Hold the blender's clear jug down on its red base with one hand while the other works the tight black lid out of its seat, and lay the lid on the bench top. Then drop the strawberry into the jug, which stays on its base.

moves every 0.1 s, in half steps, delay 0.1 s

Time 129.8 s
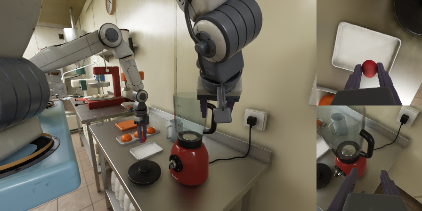C515 R540536344525571566593500464044e477434300 L478596428501600500447501415029e449467411

L547360463502478495500
L547360463500476496500
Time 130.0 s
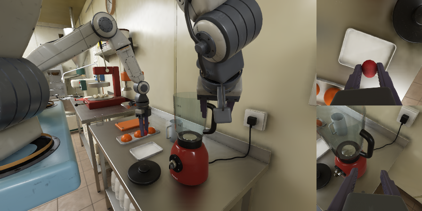C515 R540536344525571566593500464044e477434300 L481586425502600502452502412029e446459405

L547360461500476496500
L549362460500476494500
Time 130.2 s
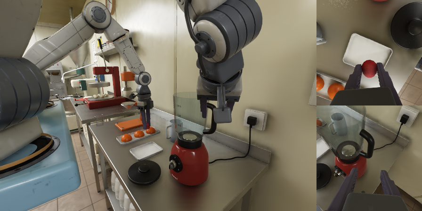C515 R540536344525571566593500464044e477434300 L485575422504600502458503409029e443453401

L549362460500476494500
L549362460500476494500
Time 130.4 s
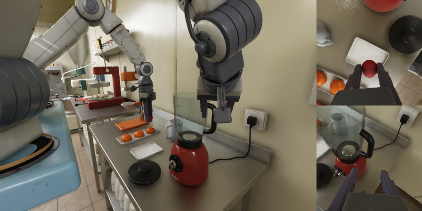C515 R540536344525571566593500464044e477434300 L489564419505600503464504407029e439448396

L549360462500474494500
L551360461500474494500
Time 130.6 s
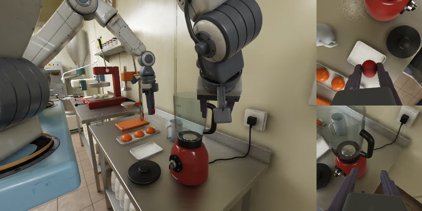C515 R540536344525571566593500464044e477434300 L493553416507600503470505405029e435444393

L552362459497474493500
L561370453497474493500
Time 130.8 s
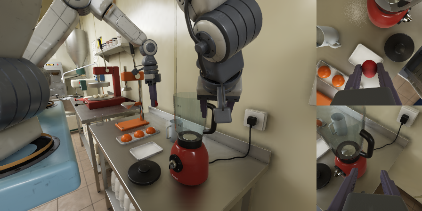C515 R540536344525571566593500464044e477434300 L496542413508600503477505403029e432441389

L571384442497474493500
L588406431497476493500
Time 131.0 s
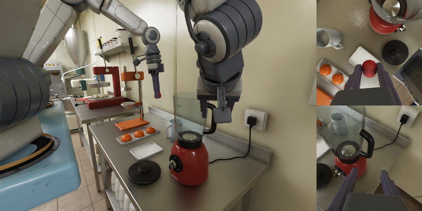C515 R540536344525571566593500464044e477434300 L501532410510599503484505401029e430439387

L601432419494476492500
L611458413494478492500
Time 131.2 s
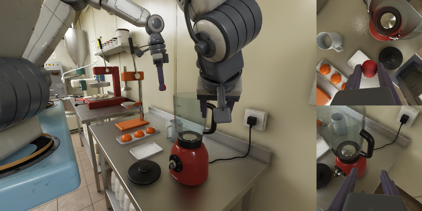C515 R540536344525571566593500464044e477434300 L507523405512599503491505401029e432439385

L614482409494480492500
L607510414494482492500
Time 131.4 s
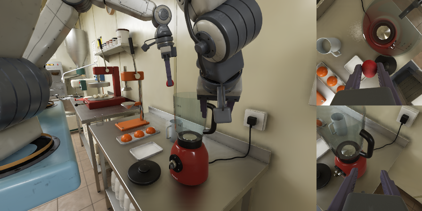C515 R540536344525571566593500464044e477434300 L515519399513599503497503400029e436442383

L592538425495484493500
L565564449496488495500
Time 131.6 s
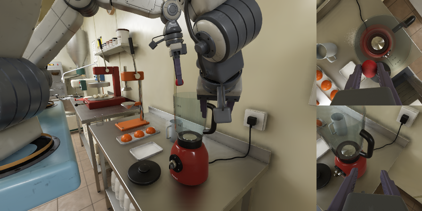C515 R540536344525571566593500464044e477434300 L524518392515599502503502400029e442447380

L539582469
L518588486
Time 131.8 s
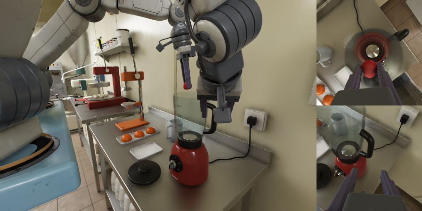C515 R540536344525571566593500464044e477434300 L530522387516599502507501400029e447451379

L505582496
L502556499
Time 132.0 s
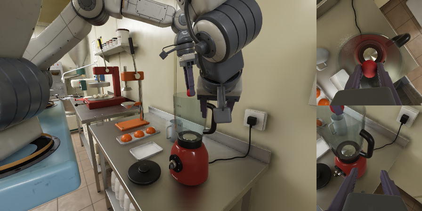C515 R540536344525571566593500464044e477434300 L532529385517599501508500400029e450454378

hold
hold
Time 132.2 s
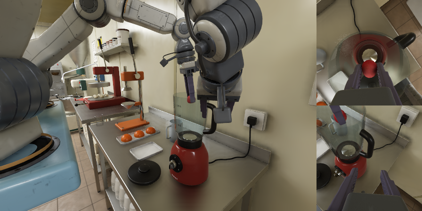C515 R540536344525571566593500464044e477434300 L533535385517599501508500400029e451455378

L498502501
hold
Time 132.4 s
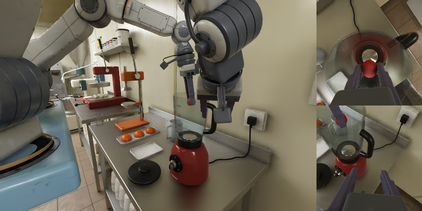C515 R540536344525571566593500464044e477434299 L533536385517599501508500400029e451455378

hold
L500500500500500500521
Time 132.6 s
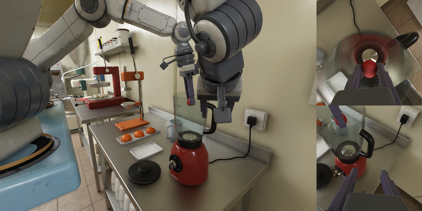C515 R540536344525571566593500464044e477434300 L533537385517599501508500400029e451455378

hold
hold
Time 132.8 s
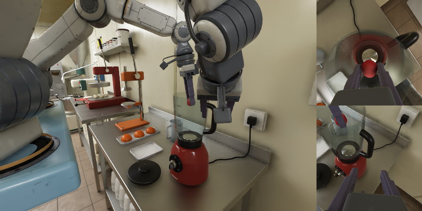C515 R540536344525571566593500464044e477434300 L533537385517599501508500400046e451455378

hold
L498494501
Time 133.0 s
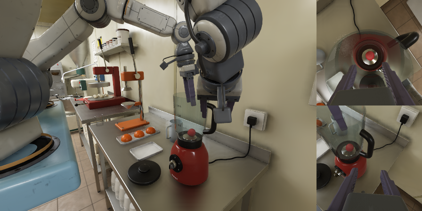C515 R540536344525571566593500464044e477434300 L533537385517599501508500400050e451455378

L496474500
L488448498
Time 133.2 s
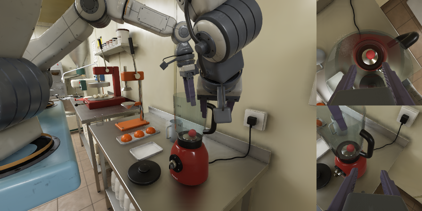C515 R540536344525571566593500464044e477434300 L533536385517599501508500400050e451455378

L475418497
L460402497
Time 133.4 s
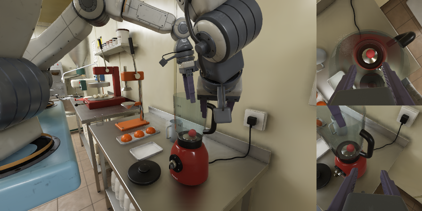C515 R540536344525571566593500464044e477434300 L532532385517599501508500400050e450454378

L433406495
L411420494
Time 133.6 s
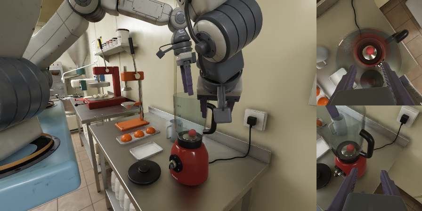C515 R540536344525571566593500464044e477434300 L529524385517598501508500400050e447451378

L390442491
L385456489
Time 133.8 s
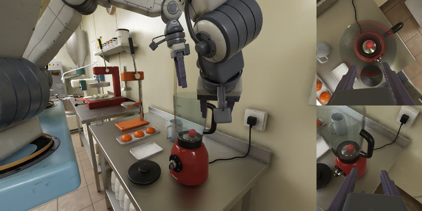C515 R540536344525571566593500464044e477434300 L522518384517598501508500400050e441445377

L397470491
L417478493
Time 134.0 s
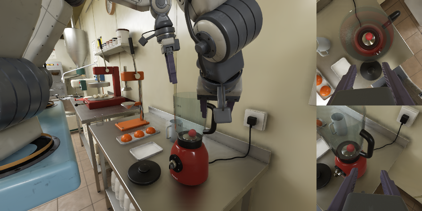C515 R540536344525571566593500464044e477434300 L513515383517598501508500400050e432439377

L446488496
hold
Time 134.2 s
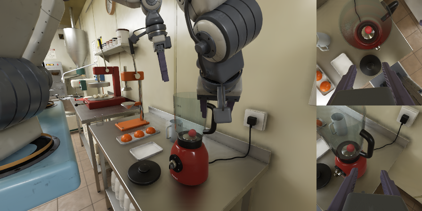C515 R540536344525571566593500464044e477434299 L506513383517598501508500400050e425435376

hold
hold
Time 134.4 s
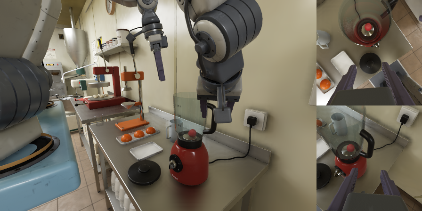C515 R540536344525571566593500464044e477434300 L504513383517598501508500400050e422434376

hold
hold
